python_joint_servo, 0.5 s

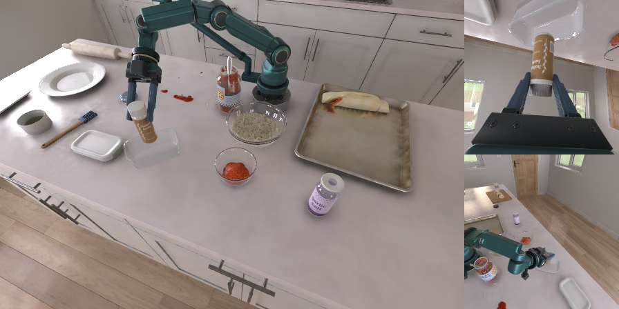R joints 52 50 45 53 69 -80, 396 -265 169, 78 21 -59, -27 96 0, 43. Camera 728 135 558, -59 -25 -77, -37 93 -2
arm.servo_j([0.904, 0.874, 0.784, 0.920, 1.200, -1.403])
arm.gripper.move(0.043)

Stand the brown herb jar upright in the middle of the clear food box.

arm.servo_j([0.916, 0.928, 0.840, 0.958, 1.144, -1.506])
arm.gripper.move(0.033)
